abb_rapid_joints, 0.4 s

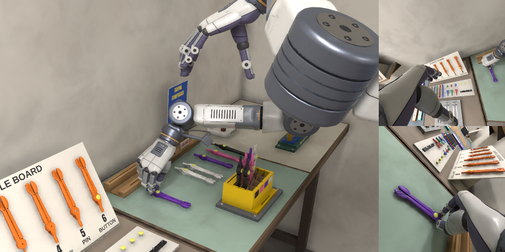R joints 48 12 -17 41 54 -65 -79, 705 -204 16, 17 -6 -98, 38 93 1, 0, tips 15 37 125, 16 57 127, 6 43 70, -9 40 62, -21 39 56. L joints 102 23 -74 106 69 -101 78, 522 20 433, 0 0 -100, -100 0 0, 96, tips 15 12 123, 21 -106 124, 4 -106 125, -13 -107 122, -28 -104 102. Torso joints 760. Base. Camera 444 787 643, 15 -91 -39, -98 -18 4
T_ROB_R: MoveAbsJ [47.6,12.5,-16.5,40.6,54.1,-65.2,-79.1], vmax, fine, tool0;
T_ROB_R: g_MoveTo 0.0;
T_ROB_R: Set_thumb [15.3,37.3,124.6];
T_ROB_R: Set_index [16.1,56.9,126.8];
T_ROB_R: Set_middle [6.2,43.4,70.3];
T_ROB_R: Set_ring [-9.5,40.1,62.4];
T_ROB_R: Set_little [-20.7,39.0,55.6];
T_ROB_L: MoveAbsJ [102.1,22.8,-74.4,105.7,69.2,-100.9,77.8], vmax, fine, tool0;
T_ROB_L: g_MoveTo 96.0;
T_ROB_L: Set_thumb [15.0,12.0,123.1];
T_ROB_L: Set_index [21.1,-105.6,124.2];
T_ROB_L: Set_middle [4.0,-106.2,125.3];
T_ROB_L: Set_ring [-12.6,-106.9,121.5];
T_ROB_L: Set_little [-28.2,-104.4,102.2];
Set_torso [760.3];
Set_base [0.0,0.0,0.0];

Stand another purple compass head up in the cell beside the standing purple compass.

T_ROB_R: MoveAbsJ [43.4,14.1,-16.9,50.4,52.7,-66.1,-75.0], vmax, fine, tool0;
T_ROB_R: Set_thumb [16.2,46.5,122.0];
T_ROB_R: Set_index [18.1,44.9,122.8];
T_ROB_R: Set_middle [6.2,43.4,65.8];
T_ROB_R: Set_ring [-9.4,40.5,58.2];
T_ROB_R: Set_little [-20.8,39.6,52.7];
T_ROB_L: MoveAbsJ [102.2,22.8,-74.3,105.8,69.3,-101.0,77.9], vmax, fine, tool0;
Set_base [0.1,0.2,0.0];
